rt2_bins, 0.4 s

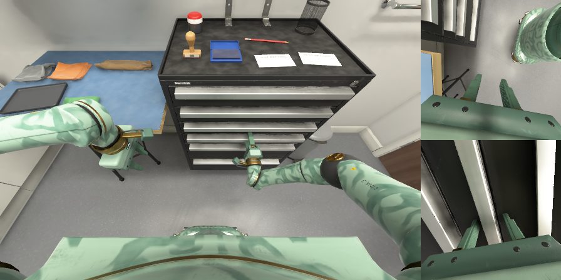R 573 -192 637, 100 1 0, 0 -1 100, 52. L 375 222 817, 7 -8 -99, -100 6 -7, 41. Base. Head 0 58. Camera 192 0 1232, 53 0 -85, 0 -100 0

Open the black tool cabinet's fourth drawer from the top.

0 128 128 128 128 128 128 228 128 128 128 128 128 128 161 128 128 128 128 128
